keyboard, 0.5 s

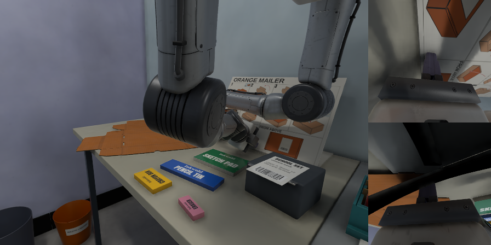R 130 247 768, -1 100 2, 45 2 -89, 0. L 253 231 659, 64 52 56, 49 -84 23, 0. Base. Camera 260, 0 23 97, 100 -1 0

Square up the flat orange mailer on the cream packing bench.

-
